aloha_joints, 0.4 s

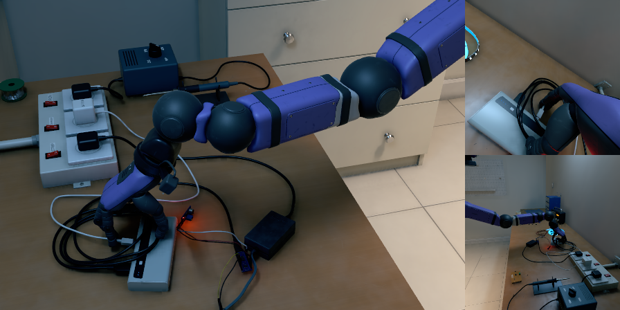R joints 29 56 43 38 -70 -11, 596 -418 781, -7 14 -99, 53 -84 -16, 63, tips 17 9 122, 24 87 123, 6 88 123, -9 31 79, -18 32 70. Torso joints 120. Base. Camera 1156 136 1515, -67 -44 -60, -54 84 0
[0.513, 0.980, 0.748, 0.669, -1.220, -0.185, 0.68, 0.017, 0.009, 0.122, 0.024, 0.087, 0.123, 0.006, 0.088, 0.123, -0.009, 0.031, 0.079, -0.018, 0.032, 0.070, 0.120, 0.000, 0.000, 0.000]

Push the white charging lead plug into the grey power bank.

[0.506, 0.920, 0.801, 0.687, -1.212, -0.200, 0.75, 0.014, 0.003, 0.123, 0.024, 0.087, 0.123, 0.006, 0.088, 0.123, -0.009, 0.032, 0.077, -0.018, 0.033, 0.071, 0.119, 0.000, 0.000, 0.000]
